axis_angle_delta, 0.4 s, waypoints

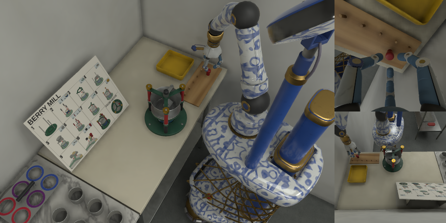R 399 -187 72, 1 0 -100, 12 -99 0, 38, tips 0 -27 146, 24 14 147, -23 13 147. Base. Camera -158 788 1222, 38 -44 -82, -75 -66 1

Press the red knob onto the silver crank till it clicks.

position: 0.0 0.1 -3.0; rotation: -0.57 0.82 0.00 0.5; thumb: 0.0 0.0 0.1; index: 0.0 0.0 0.0; middle: 0.0 0.0 0.0
base: 0.0 0.0 0.0
